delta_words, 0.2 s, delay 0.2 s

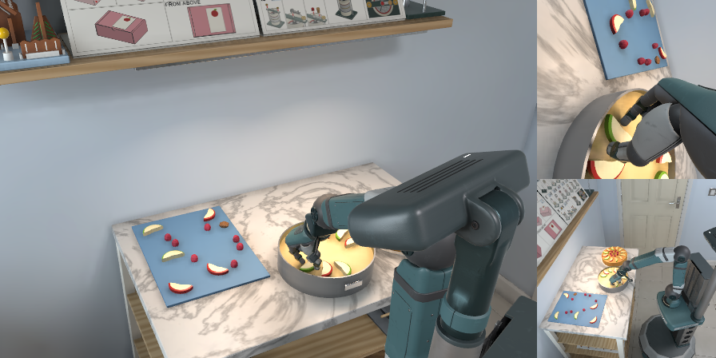R 111 829 1043, 32 93 16, -74 14 66, 17, tips 15 24 124, 15 68 126, 7 44 70. Base. Camera 894, 1 50 87, 100 -1 0

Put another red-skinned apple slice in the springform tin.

R up 4 open 1t500499500i500501500m500500504 B500500500
